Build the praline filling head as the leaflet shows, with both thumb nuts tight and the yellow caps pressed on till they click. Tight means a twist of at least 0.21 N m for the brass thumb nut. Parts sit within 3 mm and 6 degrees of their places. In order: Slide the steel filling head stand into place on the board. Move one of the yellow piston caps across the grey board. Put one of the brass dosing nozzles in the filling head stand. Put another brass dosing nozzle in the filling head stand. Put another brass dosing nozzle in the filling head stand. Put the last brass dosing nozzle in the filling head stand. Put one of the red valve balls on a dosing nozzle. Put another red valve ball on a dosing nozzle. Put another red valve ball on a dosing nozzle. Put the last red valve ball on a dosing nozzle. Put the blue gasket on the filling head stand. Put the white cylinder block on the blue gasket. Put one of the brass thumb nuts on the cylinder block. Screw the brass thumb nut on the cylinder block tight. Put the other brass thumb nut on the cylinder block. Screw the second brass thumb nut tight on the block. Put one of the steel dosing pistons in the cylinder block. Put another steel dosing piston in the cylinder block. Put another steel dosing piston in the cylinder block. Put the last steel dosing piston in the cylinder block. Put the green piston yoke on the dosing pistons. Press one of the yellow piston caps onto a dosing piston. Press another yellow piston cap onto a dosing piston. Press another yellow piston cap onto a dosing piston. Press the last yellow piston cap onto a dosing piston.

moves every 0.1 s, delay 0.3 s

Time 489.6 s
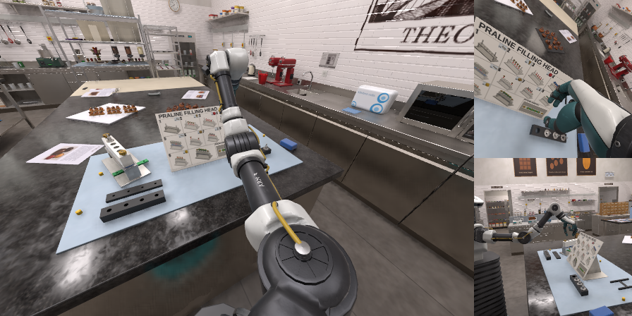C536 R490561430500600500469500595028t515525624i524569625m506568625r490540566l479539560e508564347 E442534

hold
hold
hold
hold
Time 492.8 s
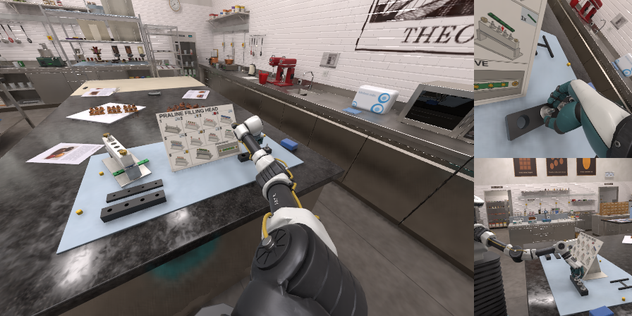C536 R527626446500600500529500596021t515529624i524566625m506565625r490540566l479539560e534588342 E442534

Rt500499500i500496500m500495500
Rt500499500i500496500m500495500
Ri500496501m500495500
Ri500496501m500500499
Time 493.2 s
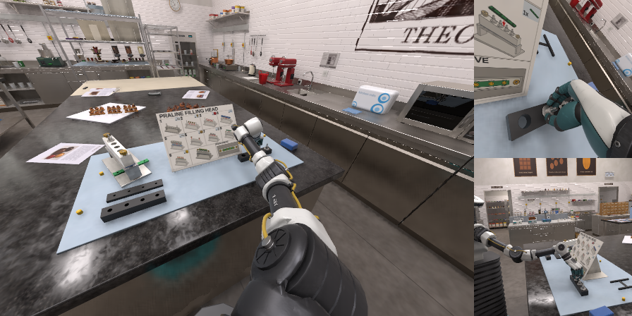C536 R527627446500600500529500596013t515532625i524561625m506559626r490540566l479539560e534588342 E442534

Ri500494500
Ri500493499
Rt500506498i499497498m500496499
Rt501509498i498498498m500495499r500500497l500500497
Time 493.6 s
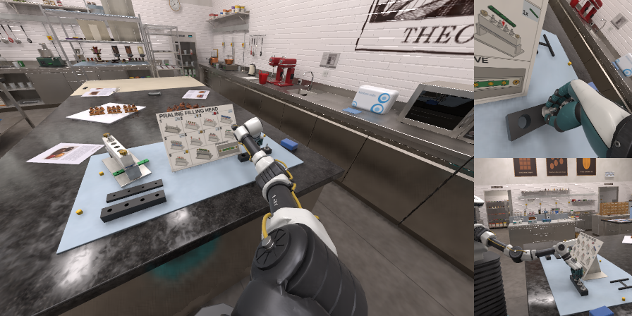C536 R527627446500600500529500596012t515530625i524557626m506557625r490540566l479539560e534588342 E442534

hold
Rt501509498i499497499m500496499r500500497
R501497497t500509497i499496499m500495498r500500497l501501498
Rt500510497l501501498
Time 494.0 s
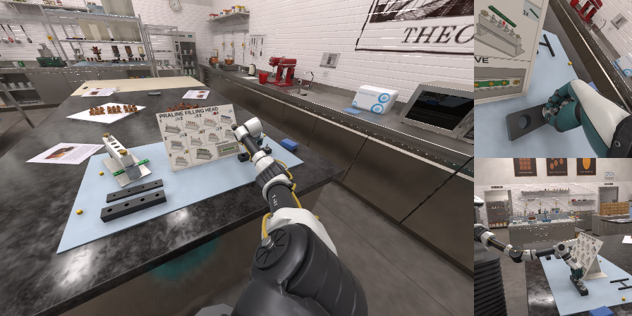C536 R527627446500600500529500596008t515532624i523555625m506556625r490540564l479539557e534588342 E442534

Rm500494497r500500497l501501498
Rr500500497l500500498
Rl500500498
R500495497r500501498l500500498
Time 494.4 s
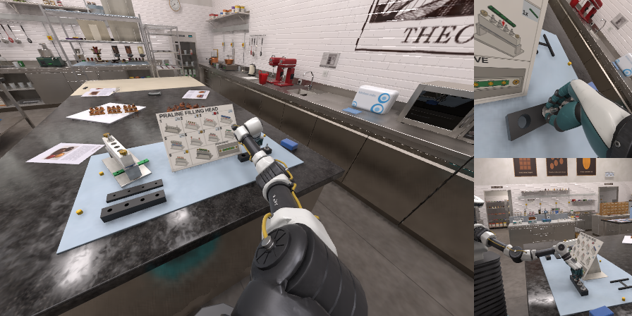C536 R528627446500600500529500596008t515533624i523555625m507556625r490540560l479540555e534588342 E442534

R500490497
R500480497
R501470496r499501499l500501499
R501458494
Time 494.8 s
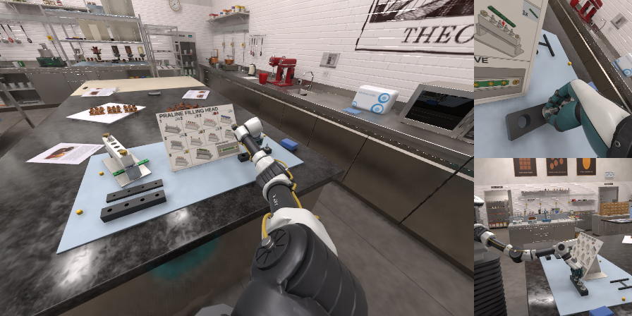C536 R528626446500600500529500596008t515533624i523555625m507556625r490541558l479541552e534588342 E442534

R501448491t500512497i499495498m499493497r500501499l500501499
R500442488t500513496m499492496r500501499
R500441486t500514496
R500441485i499495498r500501499
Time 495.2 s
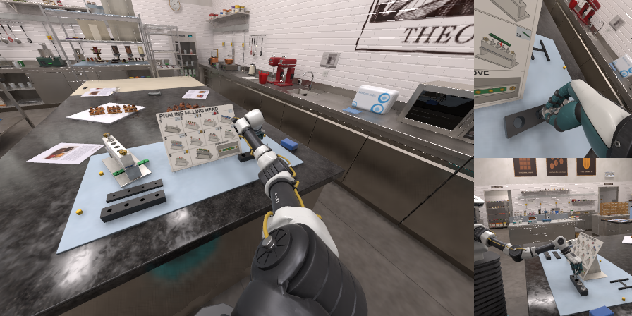C536 R527611445500600500529500596008t515533624i523555625m507556625r490542557l478542551e537583344 E442534

R500442485
R500441486m499491496
R500442486
R500442485
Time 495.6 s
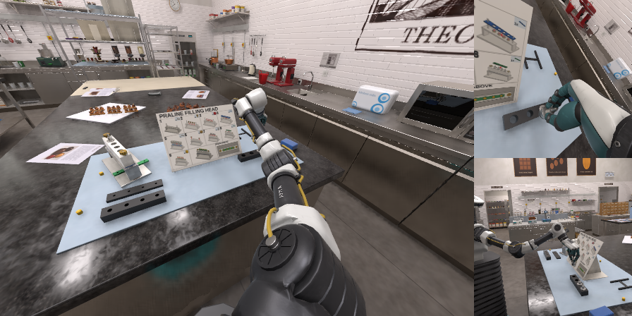C536 R527588440500600500529500596007t515533624i524554625m506556625r490543556l478542551e537576346 E442534

R500443485
R499445485
R499452486
R500460488
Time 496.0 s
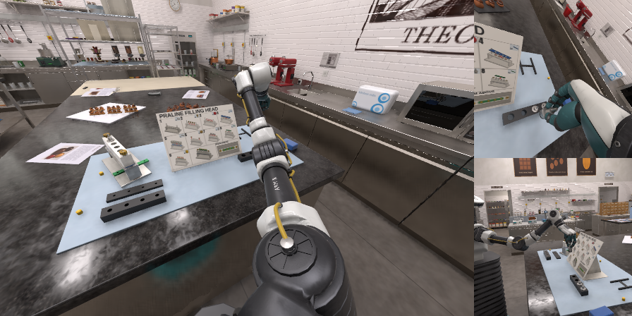C536 R528566435500600500529500596007t516533624i524554625m506556625r490543556l478542551e525566349 E442534

R501470490
R500481492
R500491495
hold
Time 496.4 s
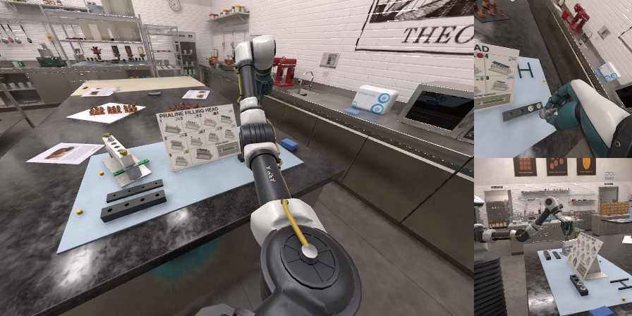C536 R527550431500600500529500596007t516533624i524554625m506556625r490543556l478542551e516554349 E442534

hold
Rt499513496i499496499
hold
B504501505
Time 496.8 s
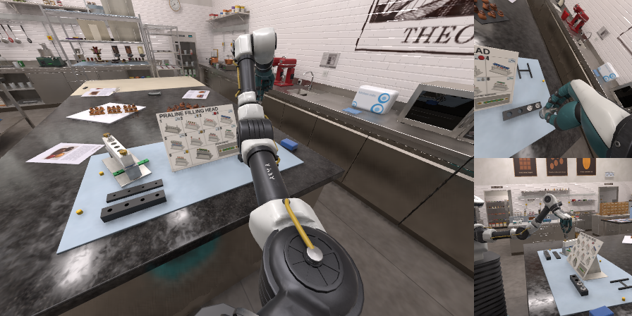C536 R527548431500600500529500596007t516533624i524554625m506556625r490543556l478542551e515553349 E442534

B512502514
B521505525
R494499500500500499500 B529507535
B535509544
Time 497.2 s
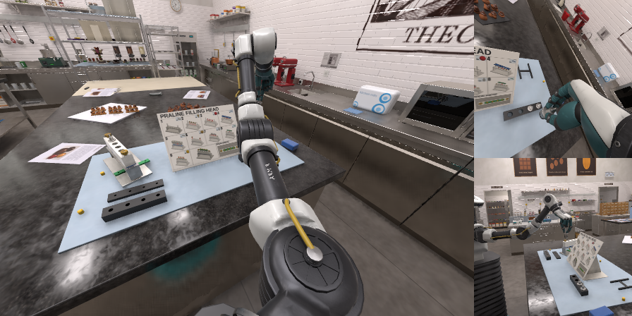C536 R527548431499600500529500596007t515533624i524554625m506556625r490543556l478542551e513553349 E442534

Rt499513496m500490495 B541510551
B546511556
B548512558
B548512559
